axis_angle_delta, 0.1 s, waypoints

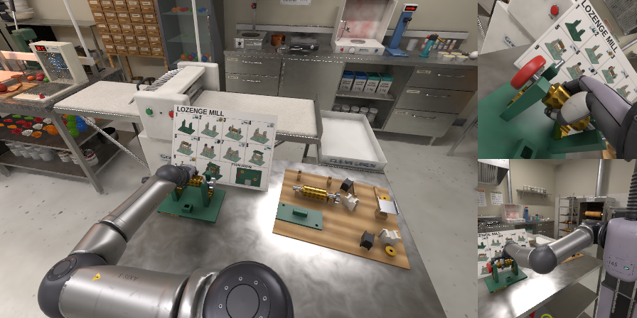R 366 -579 92, 8 -17 -98, -3 -98 17, 16, tips 13 24 103, 19 54 104, 3 51 104, -10 54 102. Base. Head -78 40. Camera 71 -88 663, 16 -75 -65, -98 -21 0

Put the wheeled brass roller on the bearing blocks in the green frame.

position: 0.0 0.0 -1.9; rotation: -0.27 0.36 0.89 1.2; gripper: 0.2; thumb: 0.4 3.5 -1.7; index: -0.2 -2.2 -0.8; middle: 0.0 -0.8 -0.5; ring: 0.1 -0.5 -0.2
base: 0.0 0.0 0.0
